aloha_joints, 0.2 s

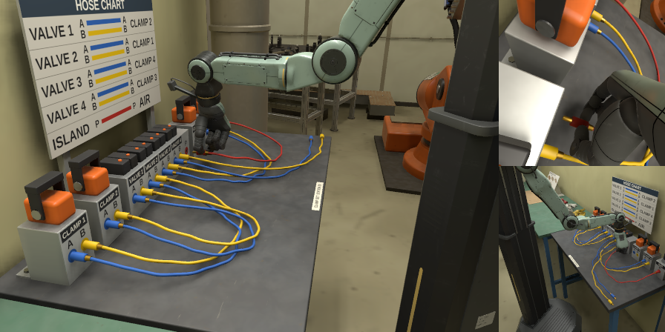R joints -48 23 67 -12 -90 96, 466 407 41, -26 33 -91, 62 -66 -42, 0, tips 23 44 128, 24 70 130, 8 54 76, -14 52 67. Torso joints 830. Base. Camera -587 653 462, 86 -32 -39, -35 -94 0
[-0.844, 0.401, 1.177, -0.215, -1.568, 1.674, 0.00, 0.023, 0.044, 0.128, 0.024, 0.070, 0.130, 0.008, 0.054, 0.076, -0.014, 0.052, 0.067, 0.830, 0.000, 0.000, 0.000]

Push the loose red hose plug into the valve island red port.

[-0.846, 0.448, 1.108, -0.218, -1.604, 1.690, 0.00, 0.026, 0.065, 0.115, 0.028, 0.051, 0.118, 0.008, 0.054, 0.075, -0.014, 0.052, 0.066, 0.830, 0.000, 0.000, 0.000]
